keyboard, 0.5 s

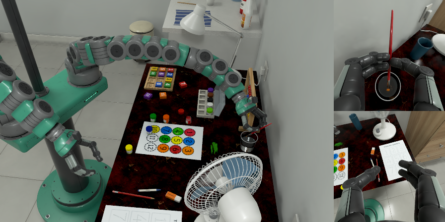R -241 807 641, 67 71 -23, -33 0 -94, 40, tips 0 -29 145, 12 28 147, -12 28 147. L 387 924 916, 49 52 -70, -82 0 -58, 0, tips 0 9 129, 12 -7 130, -12 -7 130. Camera 1826, 0 67 75, 100 0 0

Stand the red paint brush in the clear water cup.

L> f42
